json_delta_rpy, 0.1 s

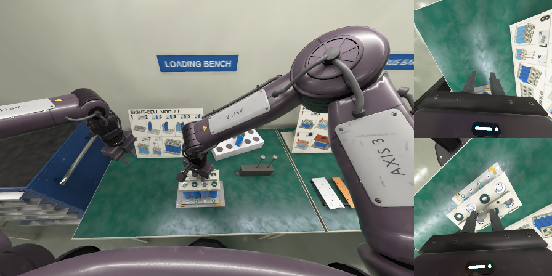R 401 54 178, 0 0 -100, 45 90 0, 30. L 447 358 226, 0 0 -100, 96 -27 0, 31. Base. Camera 135 7 738, 66 3 -75, 5 -100 0

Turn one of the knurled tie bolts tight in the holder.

{"right": {"grip": 0.00}}
